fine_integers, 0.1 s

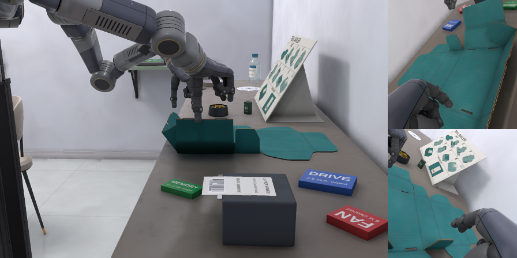R 553 -168 140, 15 22 -97, 54 80 26, 96, tips 15 -12 123, 24 104 125, 6 106 126, -10 40 66, -21 39 60. L 450 155 76, -1 -14 -99, -76 64 -8, 49, tips 15 -3 125, 15 -90 126, 6 -43 74, -10 -40 66, -22 -39 60. Base. Camera 591 -1119 342, -8 96 -26, 100 8 -1
55305,-16835,14031,8809,29087,3852,9600,1490,-1220,12300,2368,10410,12487,588,10582,12585,-967,4019,6607,-2126,3901,5964,45030,15522,7633,12865,-27844,1841,4898,1531,-267,12454,1546,-8996,12555,603,-4334,7418,-973,-4006,6627,-2152,-3932,5971,0,0,0

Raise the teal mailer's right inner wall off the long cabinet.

55390,-16875,13937,8815,29089,3856,9600,1575,-1150,12308,2387,10586,12464,582,10604,12582,-969,4019,6610,-2101,3904,5974,44816,15639,6841,14904,-26243,2826,4892,1526,-252,12452,1550,-9020,12553,603,-4336,7509,-974,-4009,6642,-2051,-3937,5967,5,-6,3
